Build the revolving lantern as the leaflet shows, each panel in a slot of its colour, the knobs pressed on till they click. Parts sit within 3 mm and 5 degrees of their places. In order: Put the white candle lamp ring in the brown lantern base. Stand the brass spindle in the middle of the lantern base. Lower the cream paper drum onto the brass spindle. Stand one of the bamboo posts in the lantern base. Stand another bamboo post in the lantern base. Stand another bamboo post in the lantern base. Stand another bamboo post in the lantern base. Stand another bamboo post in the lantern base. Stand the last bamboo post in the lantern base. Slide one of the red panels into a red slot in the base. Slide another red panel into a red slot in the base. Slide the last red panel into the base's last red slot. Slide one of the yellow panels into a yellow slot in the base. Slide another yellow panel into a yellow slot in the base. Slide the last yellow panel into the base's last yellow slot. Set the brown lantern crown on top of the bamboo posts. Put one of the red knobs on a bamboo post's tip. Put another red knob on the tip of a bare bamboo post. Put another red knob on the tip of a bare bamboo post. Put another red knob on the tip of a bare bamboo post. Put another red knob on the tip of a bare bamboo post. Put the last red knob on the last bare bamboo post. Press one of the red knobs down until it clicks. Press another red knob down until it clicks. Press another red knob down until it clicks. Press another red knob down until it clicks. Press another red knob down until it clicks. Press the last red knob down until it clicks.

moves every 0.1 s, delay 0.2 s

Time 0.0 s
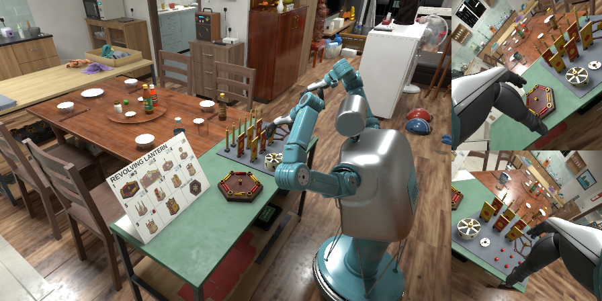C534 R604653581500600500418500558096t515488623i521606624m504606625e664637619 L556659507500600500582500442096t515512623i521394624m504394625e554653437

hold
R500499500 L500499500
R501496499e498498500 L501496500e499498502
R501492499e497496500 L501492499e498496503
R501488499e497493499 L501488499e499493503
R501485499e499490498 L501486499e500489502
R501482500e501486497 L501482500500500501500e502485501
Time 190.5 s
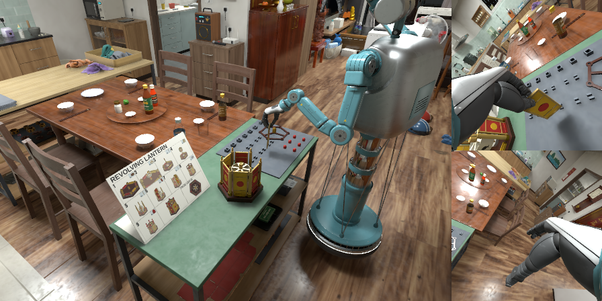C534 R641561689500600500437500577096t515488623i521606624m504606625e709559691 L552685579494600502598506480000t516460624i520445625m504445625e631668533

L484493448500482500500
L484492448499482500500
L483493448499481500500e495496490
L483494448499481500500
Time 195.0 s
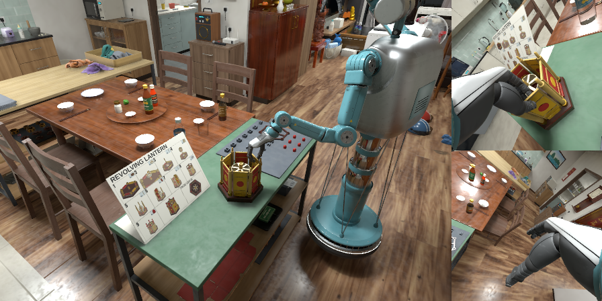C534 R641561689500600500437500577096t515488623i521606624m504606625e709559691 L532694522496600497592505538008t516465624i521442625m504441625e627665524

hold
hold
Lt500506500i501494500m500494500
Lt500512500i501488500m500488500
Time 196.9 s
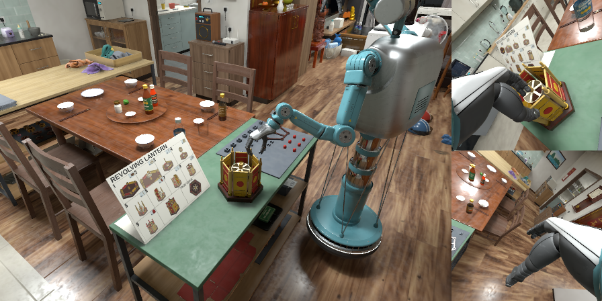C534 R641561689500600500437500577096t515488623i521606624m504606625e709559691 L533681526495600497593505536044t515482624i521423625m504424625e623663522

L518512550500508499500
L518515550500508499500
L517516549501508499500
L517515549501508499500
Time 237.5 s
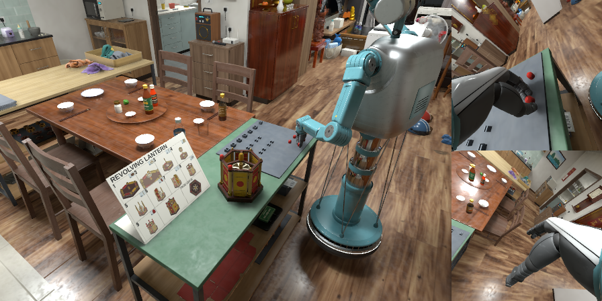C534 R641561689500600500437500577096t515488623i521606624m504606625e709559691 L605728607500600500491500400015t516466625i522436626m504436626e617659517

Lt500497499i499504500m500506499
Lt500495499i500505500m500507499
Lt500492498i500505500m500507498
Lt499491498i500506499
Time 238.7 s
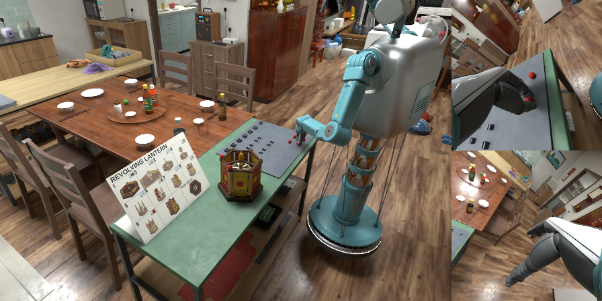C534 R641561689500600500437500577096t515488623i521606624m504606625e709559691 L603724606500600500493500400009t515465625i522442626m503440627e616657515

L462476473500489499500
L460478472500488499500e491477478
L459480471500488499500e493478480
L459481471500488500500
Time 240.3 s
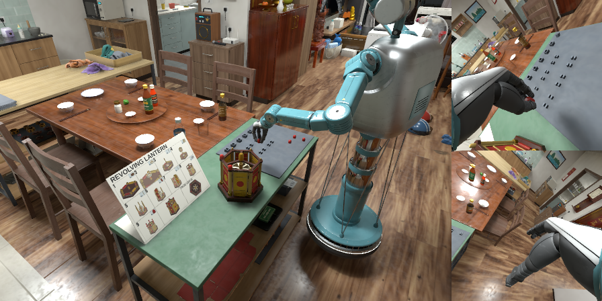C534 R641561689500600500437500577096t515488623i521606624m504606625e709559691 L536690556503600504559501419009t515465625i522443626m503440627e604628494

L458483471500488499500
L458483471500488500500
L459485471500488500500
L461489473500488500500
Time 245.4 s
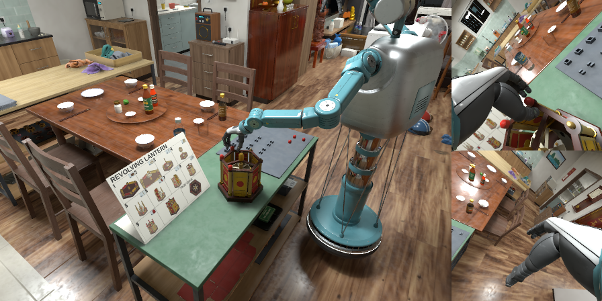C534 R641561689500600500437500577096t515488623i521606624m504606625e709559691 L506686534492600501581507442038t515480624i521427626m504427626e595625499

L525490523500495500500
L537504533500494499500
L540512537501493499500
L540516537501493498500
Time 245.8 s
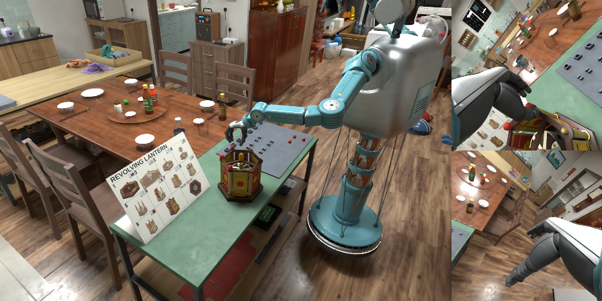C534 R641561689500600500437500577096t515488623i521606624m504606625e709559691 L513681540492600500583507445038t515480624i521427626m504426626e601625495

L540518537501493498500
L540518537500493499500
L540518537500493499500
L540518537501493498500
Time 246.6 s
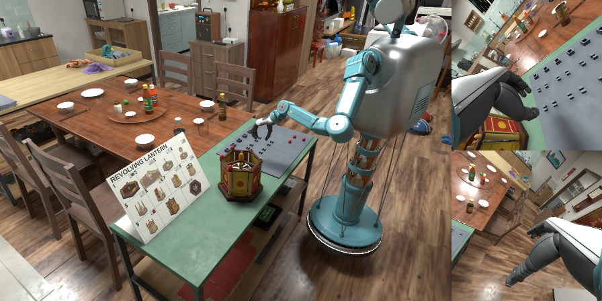C534 R641561689500600500437500577096t515488623i521606624m504606625e709559691 L547696573495600500593504464038t515480624i521427626m504426626e614648505

L540518537501493499500
L540519536501494498500
L540518536500494498500
L539519536500493499500
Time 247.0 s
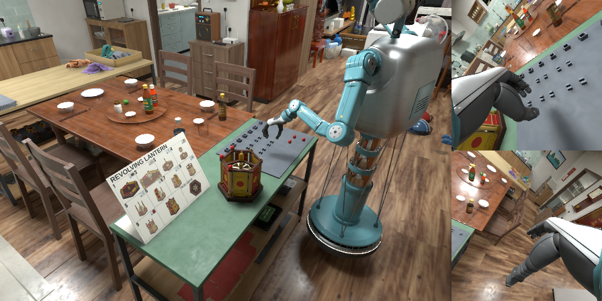C534 R641561689500600500437500577096t515488623i521606624m504606625e709559691 L563704589497600500596503474038t515480624i521427626m504426626e623661518

L539520536500493499500
L539521536500494499500e524514535
L538523535500494499500e511509530
L533523530500495499500e498505523
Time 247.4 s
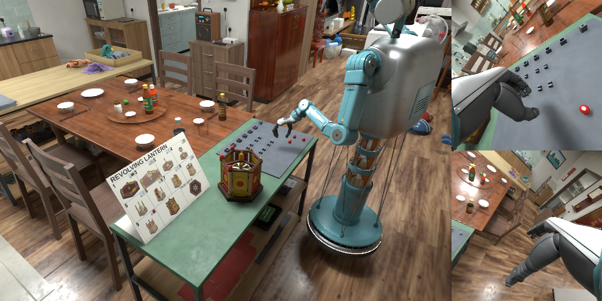C534 R641561689500600500437500577096t515488623i521606624m504606625e709559691 L580712605499600500599501483038t515480624i521427626m504426626e634669534

L523521520501496499500e492502515
L512516511e492500508
L505508504e495500503
L501502501500500499500
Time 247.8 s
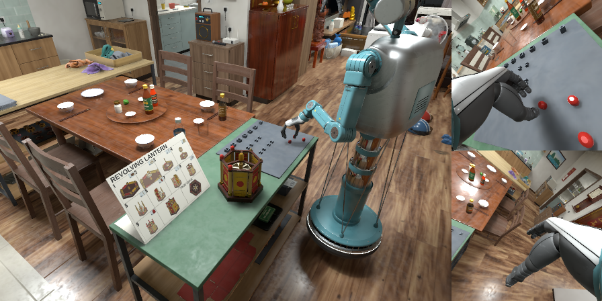C534 R641561689500600500437500577096t515488623i521606624m504606625e709559691 L592721616499600500600501490038t515480624i521427626m504426626e632670542

L500500500
hold
hold
L500507500t500496500i500503500m500504500
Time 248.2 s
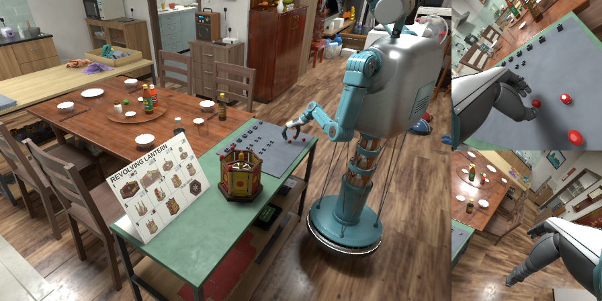C534 R641561689500600500437500577096t515488623i521606624m504606625e709559691 L592722617500600500600500491038t515480624i521427626m504426626e631670542

L501514500i500505499m500502499
L501515500t500499500i500503500m500502500
L500512500t500497500i500503500m500502500
L500507500t501492498i500506499m500504499
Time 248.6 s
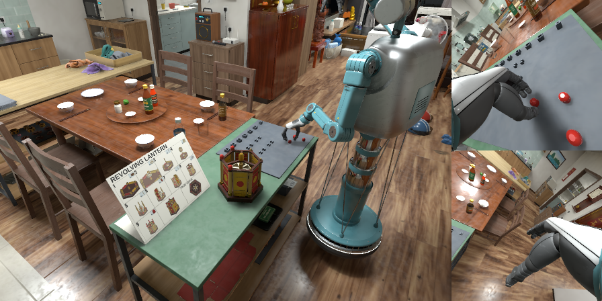C534 R641561689500600500437500577096t515488623i521606624m504606625e709559691 L593726617500600500600500491032t515477624i521430625m504429625e632671542

Lt500499500i500499500m500501500
hold
hold
Lt500493501i500504501m500505501
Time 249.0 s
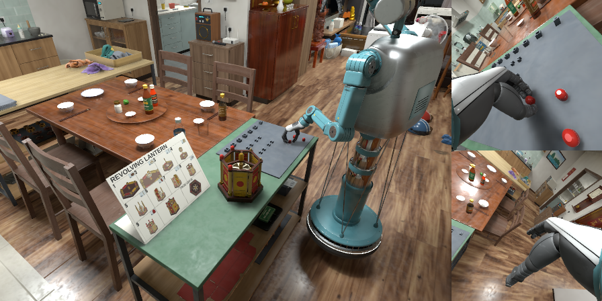C534 R641561689500600500437500577096t515488623i521606624m504606625e709559691 L593728617500600500600500491026t515473624i521433625m504431625e632671542

Lt501493501m500505501
Lt501492500m500505501
Lt501493500i500505500m500506500
Li500505500m500506500
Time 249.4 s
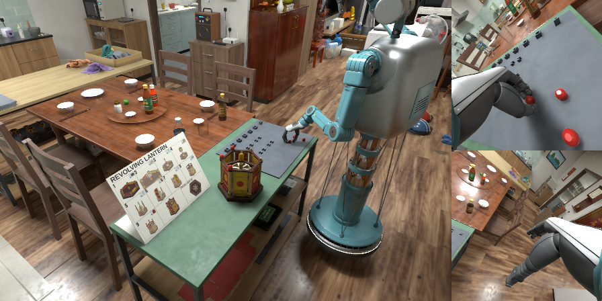C534 R641561689500600500437500577096t515488623i521606624m504606625e709559691 L593728617500600500600500491020t516469625i521434626m504435626e632671542

Li500506499m500506499
Lt500496498i500507498m500507498
Lt499496499i500508498
L500501500t499495498i499507498
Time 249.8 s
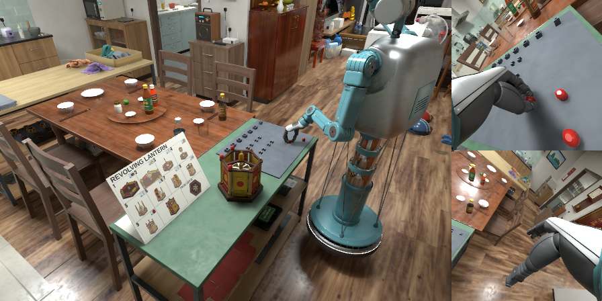C534 R641561689500600500437500577096t515488623i521606624m504606625e709559691 L593728617500600500600500491012t516466626i521439626m504440627e632671542

Lt499491497i499507498
Lt499488497i499507498
Lt500485496
L500498499t500485496i499507498
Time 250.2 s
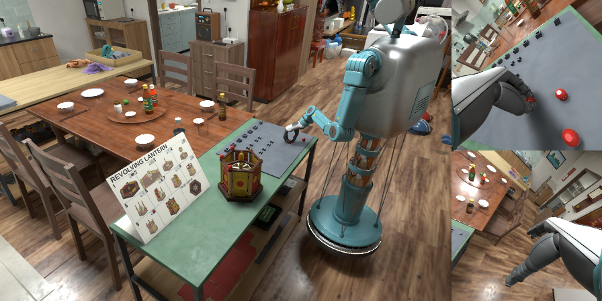C534 R641561689500600500437500577096t515488623i521606624m504606625e709559691 L593728617500600500600500491010t515467625i521442626m504442626e632671542

L496489494
L491479487
L485474474
L478474463499500500500e485489465
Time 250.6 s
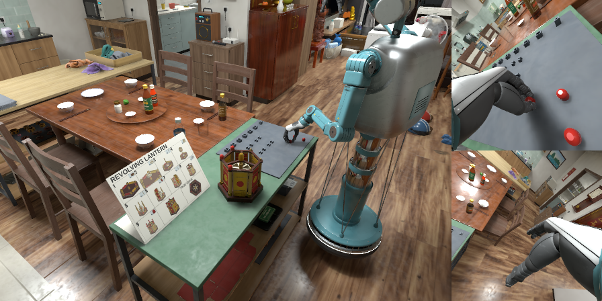C534 R641561689500600500437500577096t515488623i521606624m504606625e709559691 L592725615500600500600500490010t514466625i521442626m503440627e631670539

L474476457e482485461
L473477456499500501500e483482460
L474478455498500501500e485479460
L473480455e485475461
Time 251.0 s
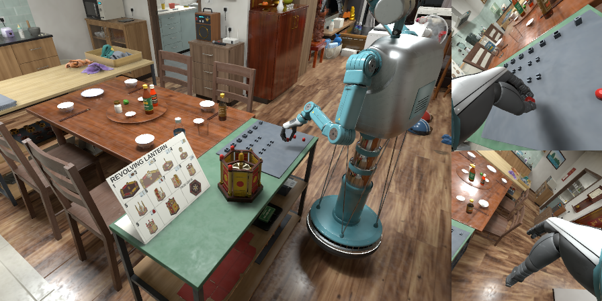C534 R641561689500600500437500577096t515488623i521606624m504606625e709559691 L581713597500600499600500490010t514466625i521442626m503440627e625664523

L473481455e487471461
L473480455499500500500e488468462
L473480455e491466464
L473480455499500501500e494464466
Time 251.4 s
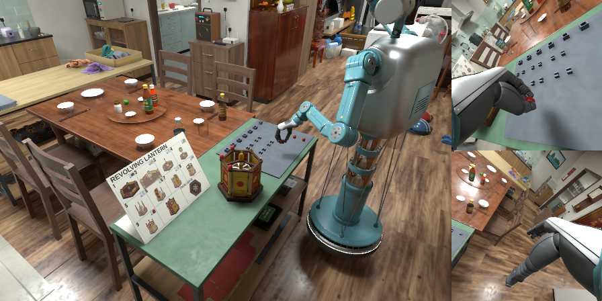C534 R641561689500600500437500577096t515488623i521606624m504606625e709559691 L570705577499600498600500490010t514466625i521442626m503440627e620652506

L473479455498500501500
L473479455
L473480455
L473480455499499501500e512477482
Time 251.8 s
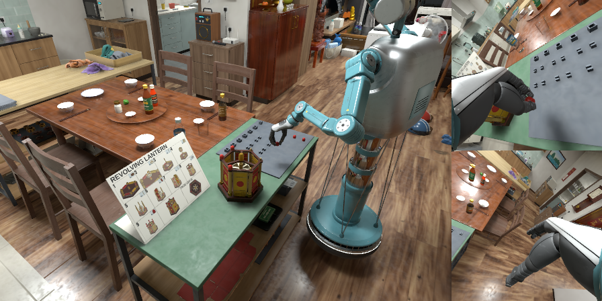C534 R641561689500600500437500577096t515488623i521606624m504606625e709559691 L561697560499600496599501490010t514466625i521442626m503440627e619636492

L472480455498499501500e518492490
L473480455e521504497
L473480454e519509501
L473480454499500501500e512511504
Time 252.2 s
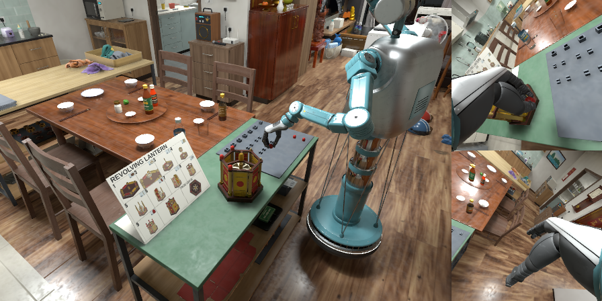C534 R641561689500600500437500577096t515488623i521606624m504606625e709559691 L549688540499600495600501491010t514466625i521442626m503440627e626631487

L473481454498500501500e504507503
L473481454e497502502
L473483454e492499501
L473486454498500501500e487494499
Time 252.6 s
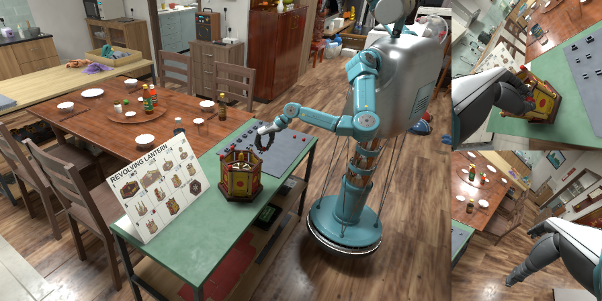C534 R641561689500600500437500577096t515488623i521606624m504606625e709559691 L537679518498600494600501491010t514466625i521442626m503440627e628634488

L473495454
L474503457
L482512471
L491517486
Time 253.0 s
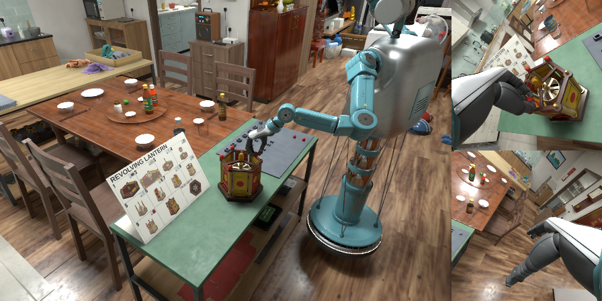C534 R641561689500600500437500577096t515488623i521606624m504606625e709559691 L527676500498600493600501490010t514466625i521442626m503440627e622631488

L498513496
hold
L500500500499500500500
L500500500
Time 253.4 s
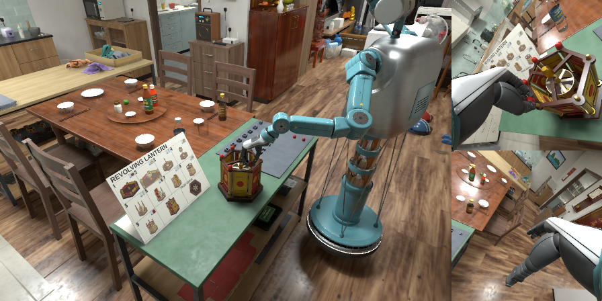C534 R641561689500600500437500577096t515488623i521606624m504606625e709559691 L524681495498600492600502490010t514466625i521442626m503440627e621632489

hold
hold
hold
L501500500501500501500
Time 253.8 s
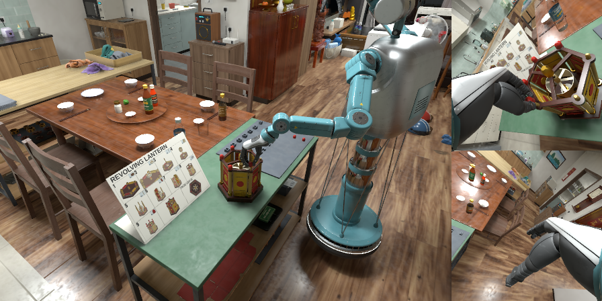C534 R641561689500600500437500577096t515488623i521606624m504606625e709559691 L524681495498600491600502490010t514466625i521442626m503440627e620632489

L502501499503500502500
L503501499504500503500
L503502499504500503500
L501502500
L500503500
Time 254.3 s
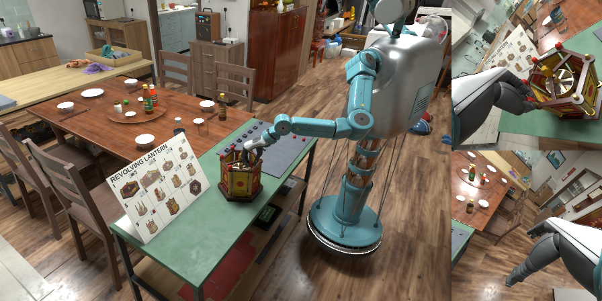C534 R641561689500600500437500577096t515488623i521606624m504606625e709559691 L525681495494600496599505490010t514466625i521442626m503440627e623633489

L500504500
L500505500
L500506500
L500507500
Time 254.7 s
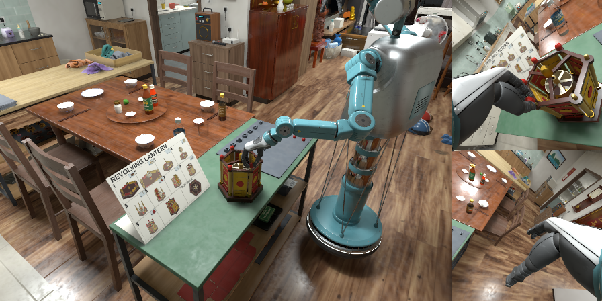C534 R641561689500600500437500577096t515488623i521606624m504606625e709559691 L525683494494600497599506491010t514466625i521442626m503440627e623634490

L500507500
L500506500
L500504500
hold
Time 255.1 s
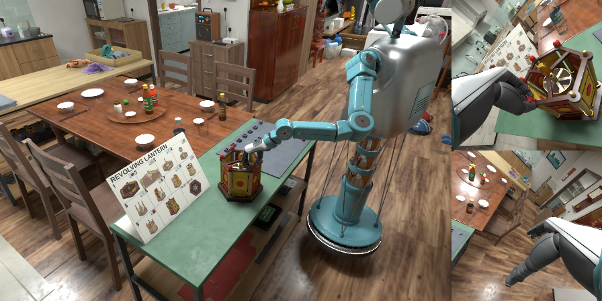C534 R641561689500600500437500577096t515488623i521606624m504606625e709559691 L525685495493600497599506491010t514466625i521442626m503440627e623635490

hold
L500501500t500498499i500501499m500504498
Lt500499500i500501500m500501500
Lt500501500i500499500m500499500
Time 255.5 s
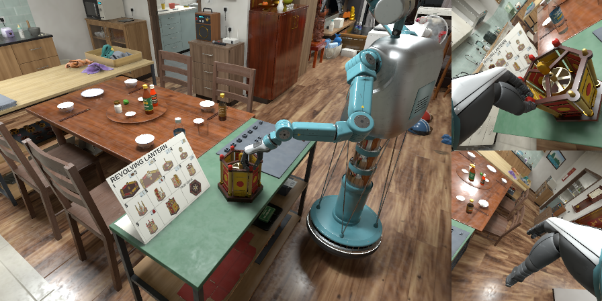C534 R641561689500600500437500577096t515488623i521606624m504606625e709559691 L525686495493600497599506491010t514466625i521441626m503440627e623635490

L500501500i500499500m500498500
Lt500501500i500498500m500498500
Lt500502500i500497500m500497500
Lt500505500i500494500m500495500
